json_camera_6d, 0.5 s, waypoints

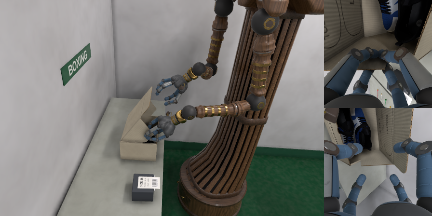R 4 -78 1447, -78 56 27, -42 -80 44, 100, tips 0 -60 179, 60 0 178, 0 60 179, -60 0 179. L -83 160 1336, -82 48 31, 41 12 90, 4, tips 0 12 178, 12 0 179, -1 -11 179, -12 0 178. Base. Camera 1827, 6 -85 -52
{"right": {"position": [0.004, -0.078, 1.447], "rotation": [-0.459, -0.232, -0.858, -0.416, -0.797, 0.438], "gripper": 0.100, "thumb": [0.000, -0.060, 0.179], "index": [0.060, 0.000, 0.178], "middle": [0.000, 0.060, 0.179], "ring": [-0.060, 0.000, 0.179]}, "left": {"position": [-0.083, 0.160, 1.336], "rotation": [-0.396, -0.870, 0.294, 0.413, 0.117, 0.903], "gripper": 0.004, "thumb": [0.000, 0.012, 0.178], "index": [0.012, 0.000, 0.179], "middle": [-0.001, -0.011, 0.179], "ring": [-0.012, 0.000, 0.178]}, "base": [0.000, 0.000, 0.000]}

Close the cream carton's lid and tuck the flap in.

{"right": {"position": [-0.049, -0.129, 1.354], "rotation": [-0.539, -0.147, -0.830, -0.507, -0.730, 0.458], "gripper": 0.100, "thumb": [0.000, -0.060, 0.179], "index": [0.060, 0.000, 0.178], "middle": [0.000, 0.060, 0.178], "ring": [-0.060, 0.000, 0.179]}, "left": {"position": [-0.083, 0.161, 1.336], "rotation": [-0.396, -0.869, 0.296, 0.415, 0.118, 0.902], "gripper": 0.000, "thumb": [-0.002, 0.004, 0.173], "index": [-0.002, -0.004, 0.171], "middle": [0.007, 0.005, 0.169], "ring": [0.003, 0.002, 0.169]}, "base": [0.000, 0.000, 0.000]}
